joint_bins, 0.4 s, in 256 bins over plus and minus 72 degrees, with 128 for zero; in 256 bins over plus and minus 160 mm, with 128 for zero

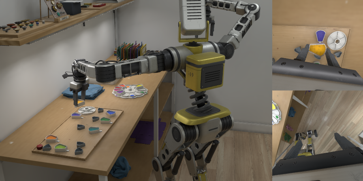R joints -7 127 31 106 -48 97 -149, 340 -317 1154, 0 0 -100, 0 -100 0, 110. L joints 80 106 -86 105 87 -78 35, 297 551 900, 10 7 -99, 56 -83 0, 55. Torso joints 374. Base. Camera -1305 1032 1588, 83 -43 -36, -47 -88 -2

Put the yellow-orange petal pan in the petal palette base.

128 128 128 128 128 128 128 255 126 104 134 139 121 120 165 116 127 128 128 128
